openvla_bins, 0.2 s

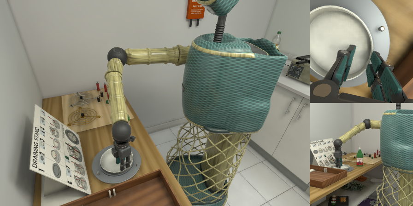R -164 308 952, -8 80 60, 58 52 -62, 35. Base. Camera 845, 2 -84 -55

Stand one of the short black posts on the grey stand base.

113 100 138 128 128 128 80 128 128 128
